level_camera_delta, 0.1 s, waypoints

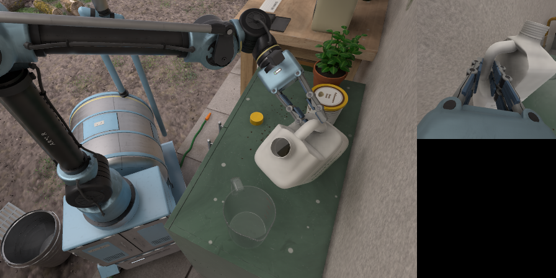R 192 451 378, 47 42 -77, -77 62 -14, 24. Camera 712, -8 80 60, 100 9 0

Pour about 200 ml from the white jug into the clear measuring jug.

R492492489505501492476
